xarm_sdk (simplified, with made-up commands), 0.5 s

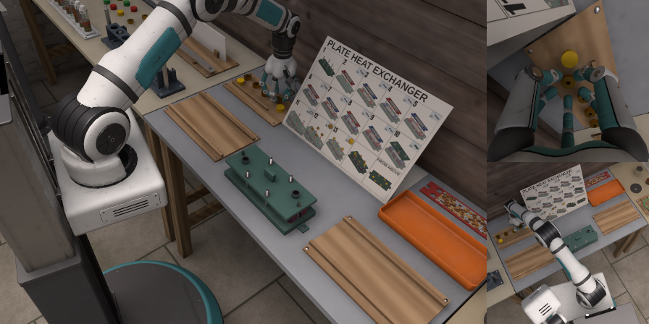R 663 287 42, 0 0 -100, -36 93 0, 39, tips 0 -28 146, 26 -9 147, 16 22 147, -16 22 147, -26 -9 147. Base. Camera 50 -701 886, 31 63 -71, 90 -43 2
arm.set_servo_cartesian([663.4, 287.2, 42.0, -179.9, 0.1, -159.1])
arm.set_gripper_position(211)
arm.move_thumb(0.0, -28.0, 146.3)
arm.move_index(26.3, -8.8, 146.9)
arm.move_middle(15.9, 22.3, 146.7)
arm.move_ring(-15.8, 22.4, 147.1)
arm.move_little(-26.2, -8.7, 146.9)
base.move(0.0, 0.0, 0.0)

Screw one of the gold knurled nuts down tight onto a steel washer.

arm.set_servo_cartesian([663.2, 287.5, 26.9, -179.9, 0.2, -159.1])
arm.set_gripper_position(210)
arm.move_thumb(0.0, -27.9, 146.4)
arm.move_index(25.3, -8.3, 146.9)
arm.move_middle(15.7, 21.9, 146.4)
arm.move_ring(-15.3, 20.9, 147.1)
arm.move_little(-25.2, -8.2, 146.9)
